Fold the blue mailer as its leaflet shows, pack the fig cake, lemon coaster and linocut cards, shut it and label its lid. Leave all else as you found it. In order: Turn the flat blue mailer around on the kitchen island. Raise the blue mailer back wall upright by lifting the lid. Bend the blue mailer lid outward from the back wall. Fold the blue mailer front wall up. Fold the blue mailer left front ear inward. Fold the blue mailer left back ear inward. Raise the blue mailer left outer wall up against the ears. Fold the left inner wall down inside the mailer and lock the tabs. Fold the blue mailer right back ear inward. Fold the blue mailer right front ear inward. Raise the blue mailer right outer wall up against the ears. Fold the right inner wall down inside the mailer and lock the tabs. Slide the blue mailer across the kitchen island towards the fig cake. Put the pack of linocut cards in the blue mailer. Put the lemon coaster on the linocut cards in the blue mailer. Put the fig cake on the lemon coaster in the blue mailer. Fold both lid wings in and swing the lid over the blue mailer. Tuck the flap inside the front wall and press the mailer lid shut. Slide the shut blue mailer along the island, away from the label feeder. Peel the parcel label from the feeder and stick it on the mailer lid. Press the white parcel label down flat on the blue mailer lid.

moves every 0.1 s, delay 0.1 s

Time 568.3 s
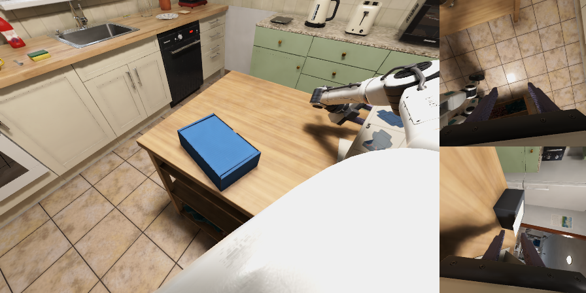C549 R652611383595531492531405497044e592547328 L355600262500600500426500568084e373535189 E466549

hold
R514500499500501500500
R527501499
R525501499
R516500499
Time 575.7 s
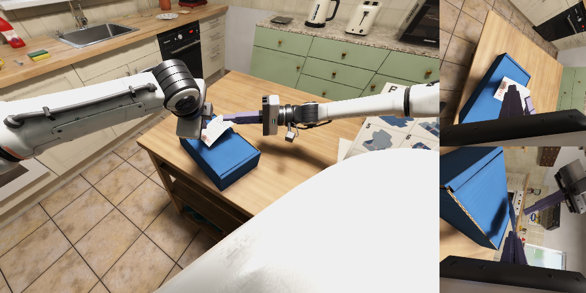C549 R500598366403519512481402502000e608541314 L484593354506582557510442581000e422534267 E466549

hold
hold
R500500500
hold
R498503501500501500500 L501504500
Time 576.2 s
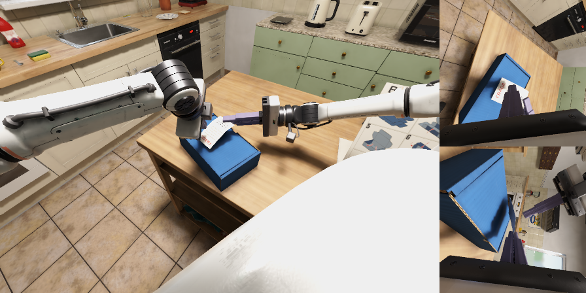C549 R500598366403519512481402502000e608541315 L484593354506582557510442581000e422534267 E466549

R494507502500503500500 L502510501
R494512503500503500500 L503515502
R499514504500502500500 L503518503
R503515503 L504518503
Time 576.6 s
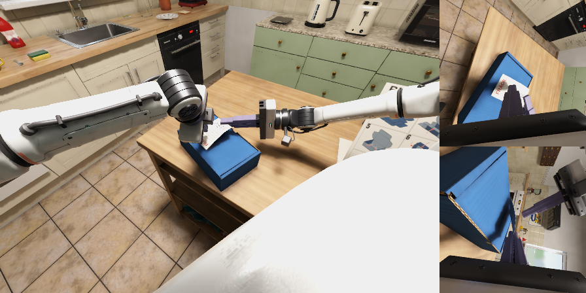C549 R498603367403519515481402503000e606542317 L485599355506582557510442581000e424538268 E466549

R503514501 L505516503
R501510501 L505516503
R501505501 L504516503
L502514502
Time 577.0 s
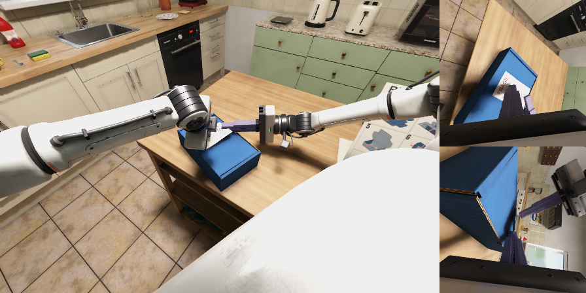C549 R499607368403519515481402503000e604543319 L487607356506582557510442581000e426542268 E466549

L501511501
R500499500500500500515 L500508500
R500498500 L500506500
R500499500
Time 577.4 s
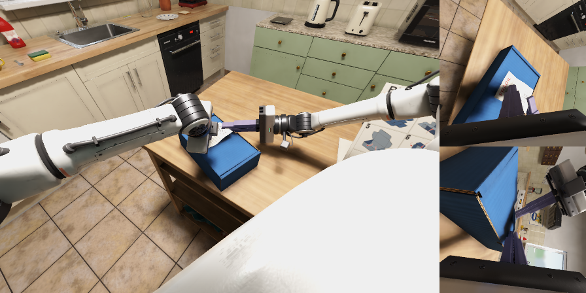C549 R499607368403519515481402502000e604543319 L487609357507581558510442581000e427544269 E466549

R500498500
hold
hold
hold
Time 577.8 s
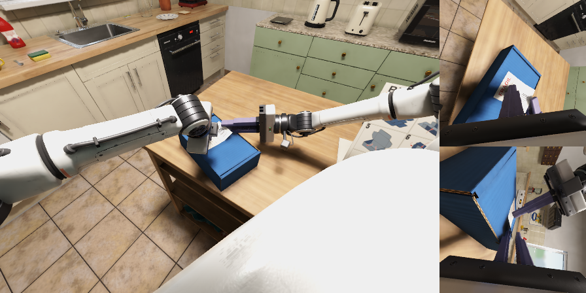C549 R499606368403519515481402503015e604543319 L487609357506582558510442581000e427544269 E466549

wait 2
R500500501
hold
R500500501
hold
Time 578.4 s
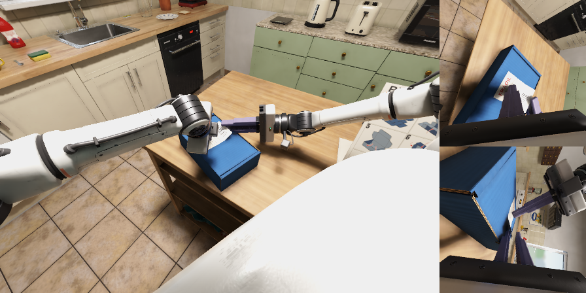C549 R499606368403519515481402503015e604543319 L487609357506582558510442581000e427544269 E466549

hold
R511500499
R521500497
R525500496
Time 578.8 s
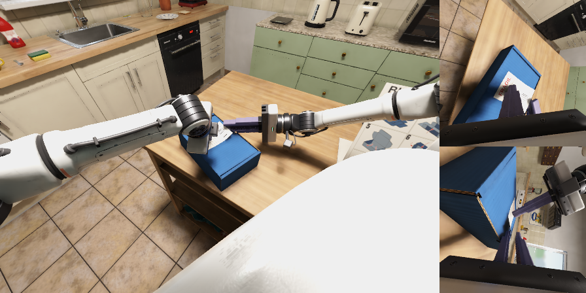C549 R504606367403519515481402503015e607542316 L487609357506582558510442581000e427544269 E466549

R523499497
R515499499
hold
hold
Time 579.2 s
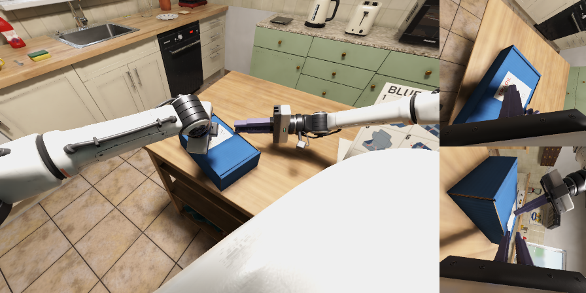C549 R510605366403519515481402503015e610542312 L487609357506582558510442581000e427544269 E466549

hold
hold
Re501502498
Le500498500
hold
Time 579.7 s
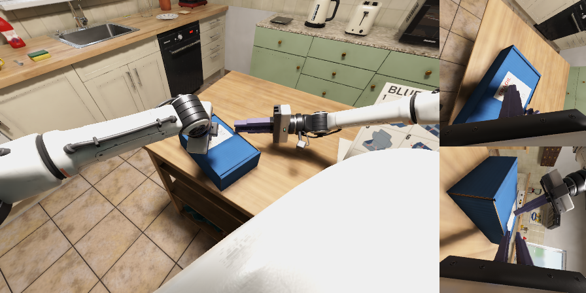C549 R510605366403519515481402503015e610542312 L487609357506581558510442581000e427543269 E466549

hold
hold
hold
Re499499501
Re499499501
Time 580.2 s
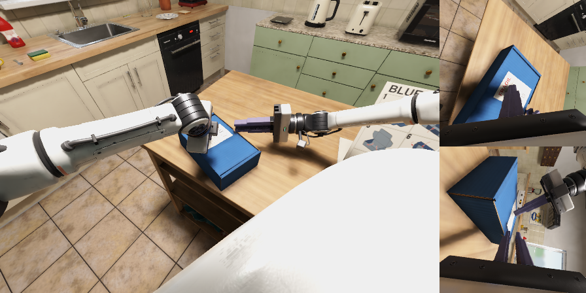C549 R510605366403519515481402503015e610542312 L487609357506582558510442581000e427542269 E466549

Re500499500
Re500500500
Re500500500
Re500500500
Re500500500
Re500500500
Re500500500
Re500500500
Re500500500
Re500500500
Re500500500
R501500500500500499485e501499498
R503492499499500497500e508496490
R502483496499499494500e512493484
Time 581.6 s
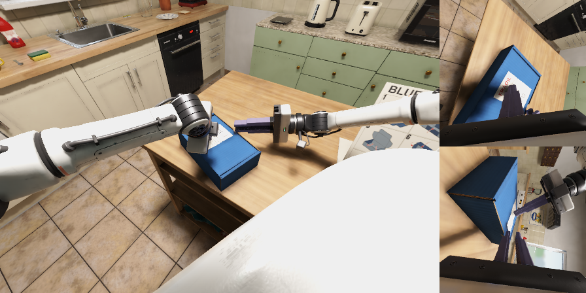C549 R511605366403520515480402503014e612541310 L487609357506582557510442581000e427543269 E466549

R492488495499499492500e506492491
R481498495499499491500e497488505
R471504493498498489500e463440539
R462505493498498487500e453436546
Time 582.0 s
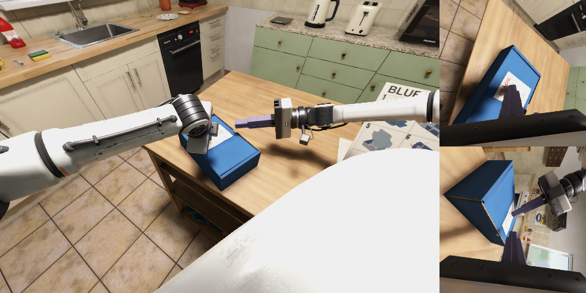C549 R510601365405527515473404504000e614538307 L487609357506582557510442581000e427542269 E466549

R445510488497495484500e443438555
R425516481496491482500e433443564
R413523474495488483500e431455567 L499504500
R408529468 L498504499
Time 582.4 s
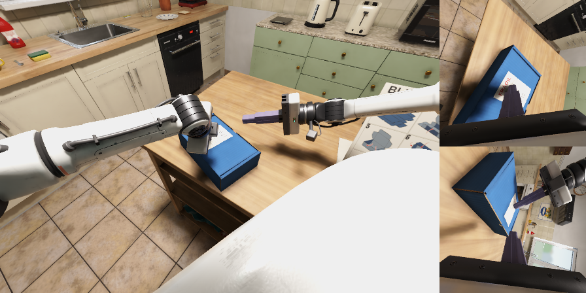C549 R518599371409533525467406505000e613528308 L487609357506581558510442581000e427542269 E466549

R407534463
R412536461 L497504498
R423537461 L496504497499500500500
R440534466 L495504496
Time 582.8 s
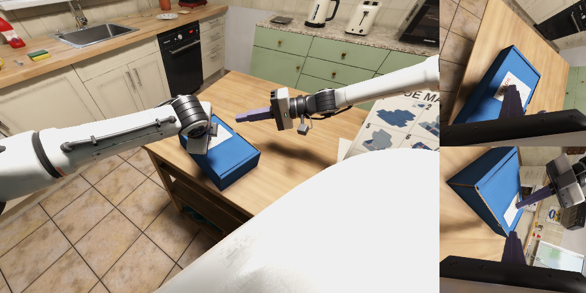C549 R507602369412542520457410503000e602522318 L487609356507581558510442581000e426542268 E466549

R465525479 L493504494
R493513496 L490504493
R513504509 L491504492
R519504514500500499500 L489504492
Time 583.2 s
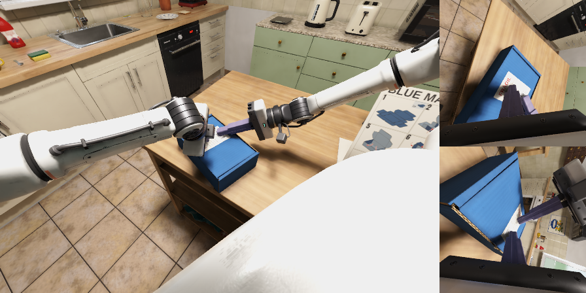C549 R497609364410543510457410505000e596524324 L485609355507581558510441580000e422542267 E466549

R514504510 L491504494
hold
hold
L496504499
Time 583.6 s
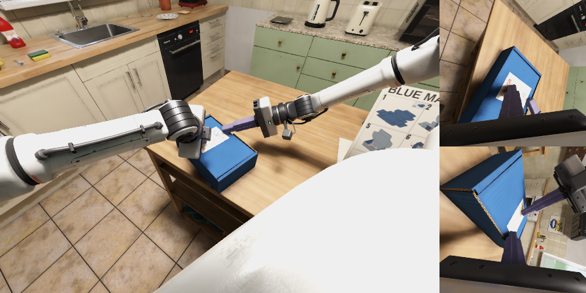C549 R500609366410543510457410505000e596524324 L483609353508581558510441580000e421542267 E466549

R503502503
R497496499500500496500 L496499499498498501500
R490489494500499493500 L497493499498497501500
R484489489500499493500 L496493498
R482495486499499493500 L496496496
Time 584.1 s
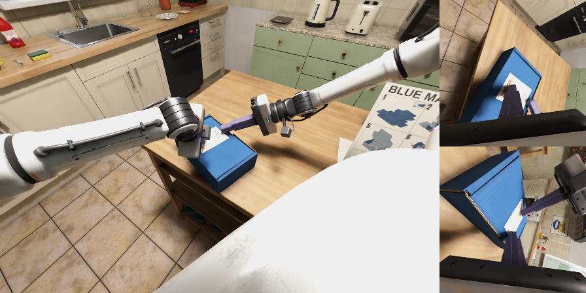C549 R497606364413549509452413505000e593517324 L482607352506582557508443582000e421540266 E466549

R482500486499500493500 L494499495
R483501487499500494500 L494500496
R488504490500500496500 L496503497
R495507495 L498506498
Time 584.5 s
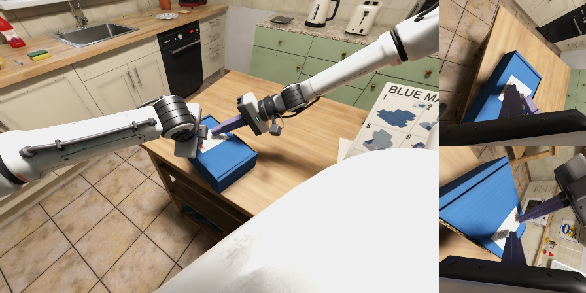C549 R489606358418557508443418506000e588513326 L480607351505582557508443582000e418540265 E466549

R498509498 L500507499
R499509499 L500507500
R501505501 L502505502
R505504504 L505504505
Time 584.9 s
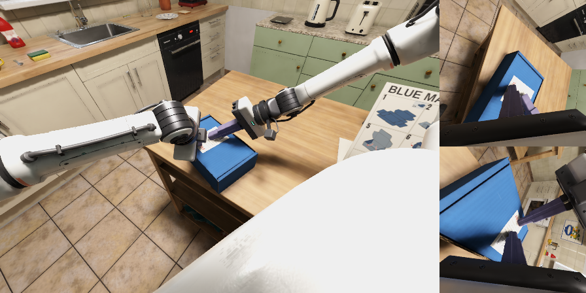C549 R488609357418557509443418505000e589516327 L479609351505582557508443581000e418542266 E466549

R508504507 L508504507
R510504508 L509504507500500499500
L507504505
R504504503
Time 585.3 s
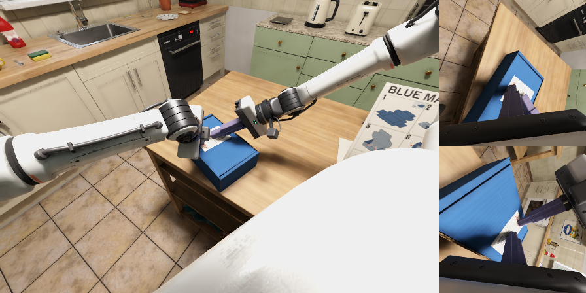C549 R491609360418557508444418505000e589515327 L482609353505582558508442581000e421542267 E466549

hold
hold
R515492501500500499530 L492491503500501500530
R528480499 L482478504
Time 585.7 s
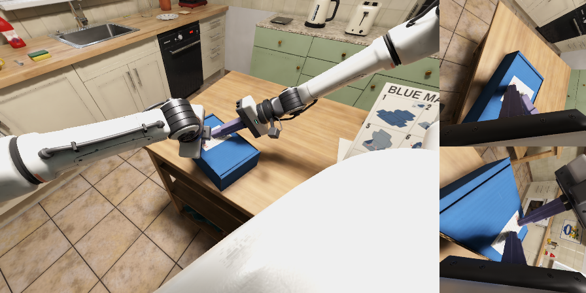C549 R494608359418557508443418505000e590513325 L481608353505582557508443581000e420541266 E466549

R533469497 L473465503
R535467495 L471462502
R531472496 L475468503
R523480498 L482478502
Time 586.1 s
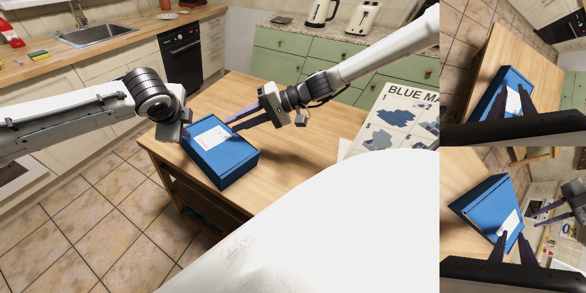C549 R508595358418557509443418505030e593499314 L469593354506582557508442581030e412534262 E466549

R512489499 L491489501
hold
hold
hold
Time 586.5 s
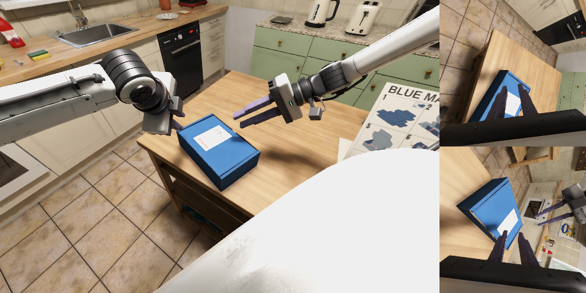C549 R511592358418557508443418505030e593496312 L467590354506582557508442581030e411533261 E466549

L500500500
hold
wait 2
R516484500500500500530 L484486499500499500530
R532469500 L469472497
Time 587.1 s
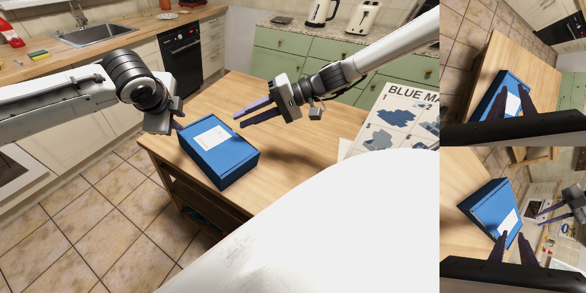C549 R514589358418557508443418505030e593493309 L464588354505582557508442581030e409532260 E466549

R533467499 L468470496e481484485
R526474499 L475477497
R515486501 L486487500
R505496501
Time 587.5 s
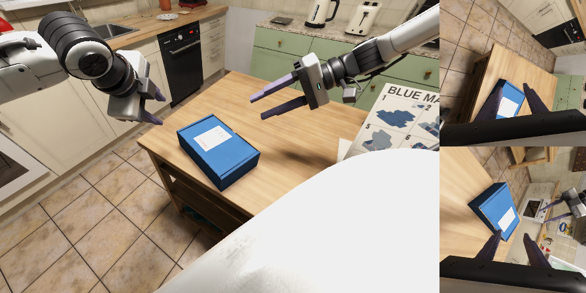C549 R525579358419557508443418505060e592485302 L453578353505582557508442581060e403527255 E466549

hold
hold
hold
hold
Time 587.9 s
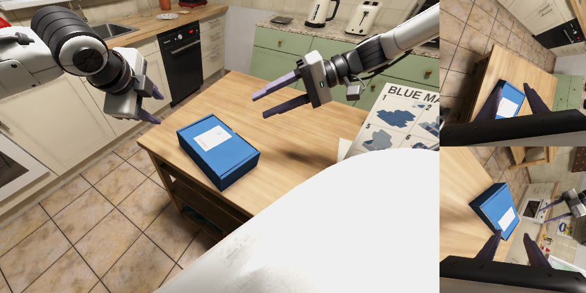C549 R525579358418557508443418505060e592486302 L453578353505582557508442581060e403527255 E466549

hold
hold
hold
hold
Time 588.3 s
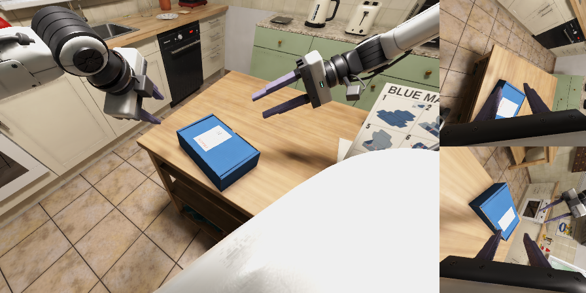C549 R525579358418557508443418505060e592486302 L453578353505582557508442581060e403527255 E466549

hold
hold
hold
hold
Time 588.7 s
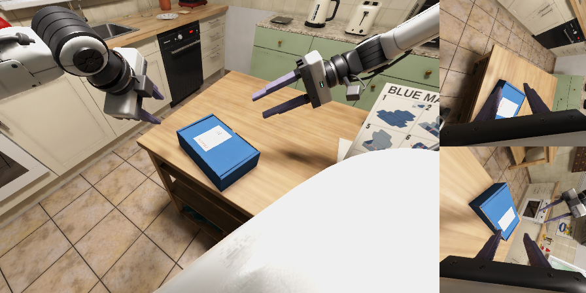C549 R525579358418557508443418505060e592486302 L453578353505582557508442581060e403527255 E466549

done
